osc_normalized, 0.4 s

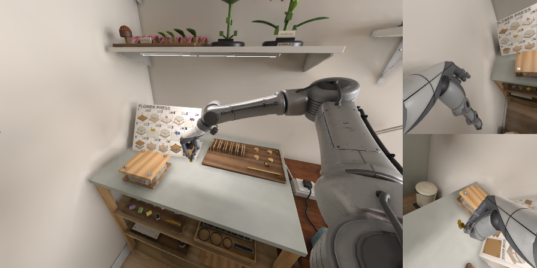R 615 -230 140, -6 -3 -100, 49 87 -5, 0, tips 18 45 133, 18 58 135, 7 49 68, -11 46 60. L 604 301 379, 0 0 -100, -100 0 0, 104, tips 9 10 133, 25 -112 135, 6 -113 135, -11 -113 131. Base. Head -27 30. Camera 136 -41 558, 77 -39 -51, -45 -89 0

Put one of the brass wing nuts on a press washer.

[0.180, 0.553, -0.008, 0.035, -0.062, -0.235, 1.00, 0.000, 0.000, 0.000, 0.000, 0.000, 0.000, 0.000, 0.000, 0.000, 0.000, 0.000, 0.000, 0.000, 0.002, -0.001, 0.000, 0.000, 0.000, -1.00, 0.000, 0.000, 0.000, 0.000, 0.000, 0.000, 0.000, 0.000, 0.000, 0.000, 0.000, 0.000, 0.000, 0.000, 0.000, 0.000, 0.000]
